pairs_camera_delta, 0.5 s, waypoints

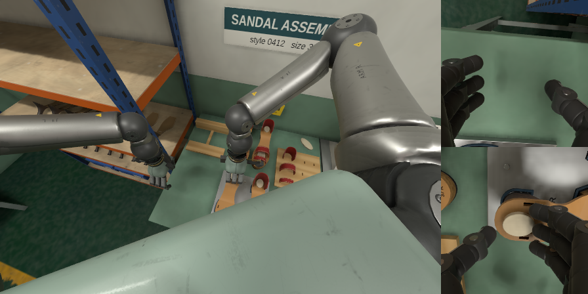R 58 112 626, 1 56 83, -11 83 -55, 38, tips 0 -29 145, 23 24 147, 0 27 146, -23 23 147. L -226 121 635, -1 53 85, 27 -82 51, 65, tips 0 42 145, 23 -41 146, 0 -41 147, -23 -41 147. Base. Head -19 58. Camera 701, 0 -53 -85

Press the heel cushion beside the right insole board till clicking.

R: position x=+7 y=-18 z=+17 rotation rx=+1.9 ry=-0.4 rz=+0.3 grip=+10 thumb thumb_x=+0 thumb_y=-6 thumb_z=+0 index index_x=+0 index_y=+8 index_z=+0 middle middle_x=+0 middle_y=+5 middle_z=+0 ring ring_x=+0 ring_y=+9 ring_z=+0 | L: position x=+0 y=+0 z=+0 rotation rx=+0.1 ry=+0.2 rz=+0.1 grip=+1 thumb thumb_x=+0 thumb_y=+1 thumb_z=+0 index index_x=+0 index_y=+0 index_z=+0 middle middle_x=+0 middle_y=+0 middle_z=+0 ring ring_x=+0 ring_y=-1 ring_z=+0 | base forward=+0 left=+0 turn_left=+0.0
